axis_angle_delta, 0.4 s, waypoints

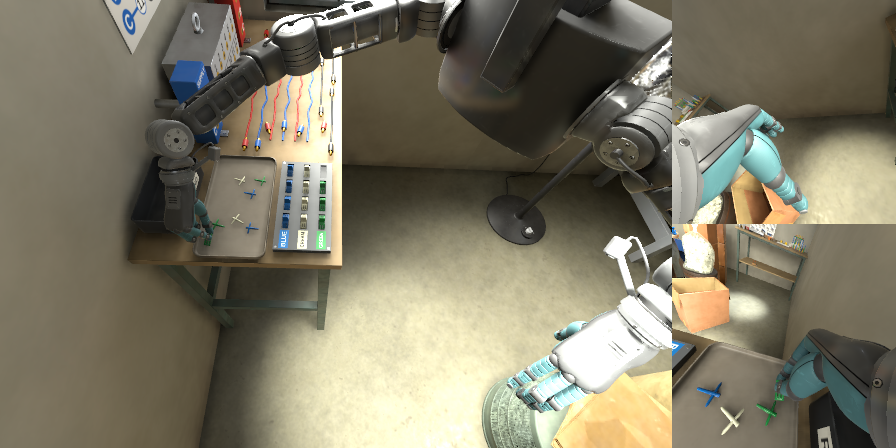R 718 -200 28, -17 16 -97, 76 65 -2, 0, tips 15 38 124, 17 52 126, 7 44 68, -10 41 60. L 424 393 187, 0 0 -100, -100 0 0, 96, tips 15 12 123, 21 -106 124, 4 -106 125, -13 -107 122. Camera 731 234 700, -35 -36 -87, -78 62 5

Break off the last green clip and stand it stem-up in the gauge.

right position: -1.2 0.0 2.5; rotation: 0.36 0.92 0.13 0.6; thumb: 0.2 0.8 -0.2; index: 0.0 -0.6 -0.2; middle: 0.0 0.0 -0.3; ring: 0.0 0.1 -0.2
left position: 0.0 0.0 0.0
